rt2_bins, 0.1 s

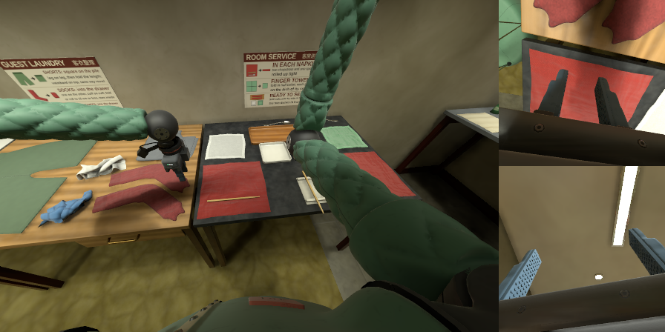R 604 -320 1760, 4 -9 100, -97 22 6, 110. L 581 188 961, 1 -1 -100, 100 -1 1, 35. Base. Head -7 46. Camera 144 -8 1433, 68 -9 -72, -12 -99 0

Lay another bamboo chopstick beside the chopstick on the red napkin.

0 137 144 127 121 136 130 0 128 128 128 128 128 128 174 128 128 128 128 128
